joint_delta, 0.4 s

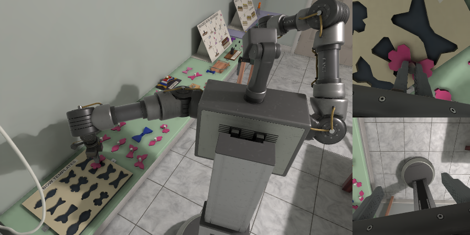R joints 149 -8 -132 98 -28 50 -157, 456 11 1310, 0 0 -100, 0 -100 0, 110. L joints 85 129 -124 95 -53 0 -14, -13 700 941, 0 0 -100, 93 36 0, 13. Torso joints 882. Base. Camera -660 65 1953, 72 22 -66, 29 -96 0

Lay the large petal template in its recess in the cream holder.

R500501500501500499500500 L475509533518487507507487
